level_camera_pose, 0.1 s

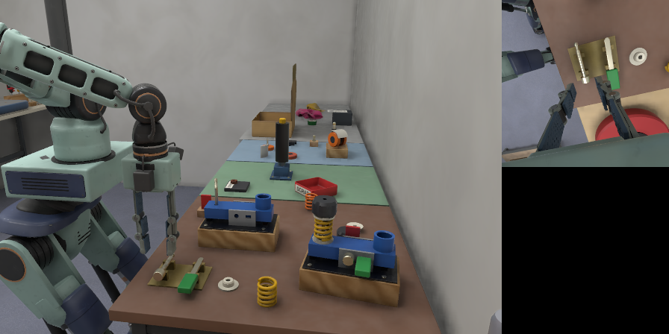R -189 387 745, 0 100 1, 99 0 -15, 42. Base. Camera 483, 0 29 96, 100 1 0
R453597436500600501599500485042 B500500500

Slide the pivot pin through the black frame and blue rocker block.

R452598436500600500599500485042
